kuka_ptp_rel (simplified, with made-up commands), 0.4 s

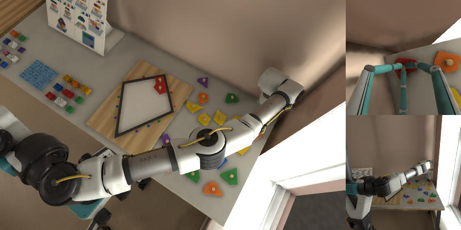R joints 105 43 -112 31 -86 69 31, 789 -572 25, 18 -27 -94, -73 60 -32, 10, tips 0 -10 199, 10 6 199, -10 6 199. Torso joints 203. Base. Camera 207 -473 941, 31 25 -92, 60 -80 -1

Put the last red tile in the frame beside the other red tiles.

PTP_REL {A1 4.69, A2 1.35, A3 -0.83, A4 5.69, A5 -1.94, A6 3.79, A7 5.04}
GRIP(0.0)
SET_thumb({thumb_x 0.0, thumb_y -0.9, thumb_z 0.5})
